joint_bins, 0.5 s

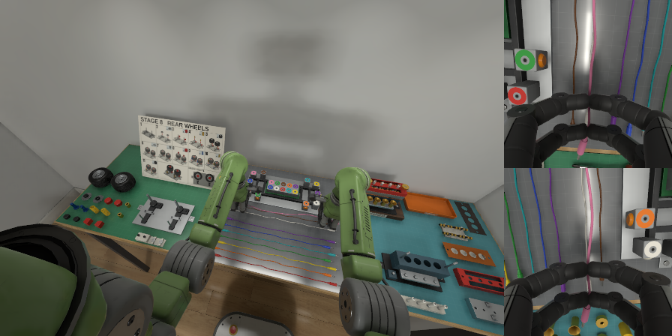R joints 0 -15 78 37 45 -122 46, 518 -182 931, 2 5 -100, 100 -5 2, 0, tips 18 -6 132, 18 6 132, -18 6 132, -18 -6 132. L joints -5 -8 62 49 47 -125 50, 526 147 914, 3 -6 -100, -100 -1 -3, 0, tips 18 6 132, 18 -5 132, -18 -6 132, -18 6 132. Torso joints 787. Base. Camera 110 16 1631, 65 14 -75, 21 -98 0

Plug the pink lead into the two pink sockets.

144 147 135 116 168 147 149 0 128 128 128 128 128 128 128 128 128 128 128 128 152 138 139 122 168 146 142 1 128 128 128 128 128 128 128 128 128 128 128 128 128 128 128 128
